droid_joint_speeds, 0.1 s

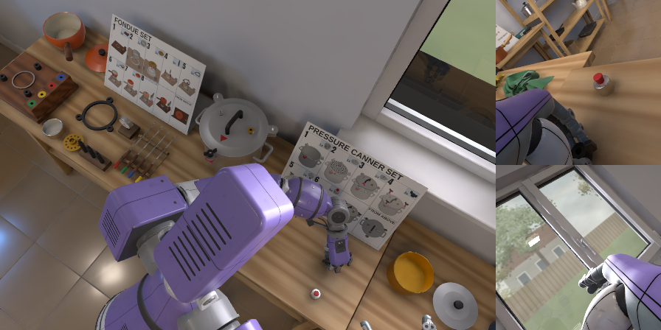R joints 30 35 57 139 -91 74 -111, 358 -301 512, 51 86 -7, 84 -47 27, 96, tips 15 -12 123, 21 106 124, 4 106 125, -13 107 122. L joints 84 3 -84 49 103 -61 -74, 488 -103 27, 0 0 -100, 32 95 0, 14, tips 16 -34 123, 24 -62 125, 7 -63 125, -10 -41 61. Torso joints 473. Base. Camera 46 -172 1335, 28 35 -90, 84 -54 5

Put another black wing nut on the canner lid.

[0.00, 0.00, 0.00, -0.01, 0.00, 0.00, -0.01, 0.00, 0.000, 0.000, 0.000, 0.000, 0.000, 0.000, 0.000, 0.000, 0.000, 0.000, 0.000, 0.000, 0.17, 0.14, 0.06, 0.37, -0.05, -0.10, 0.32, 1.00, 0.000, 0.000, 0.000, 0.000, 0.000, 0.000, 0.000, 0.000, 0.000, 0.000, -0.006, -0.010, 0.000, 0.000, 0.000, 0.00]
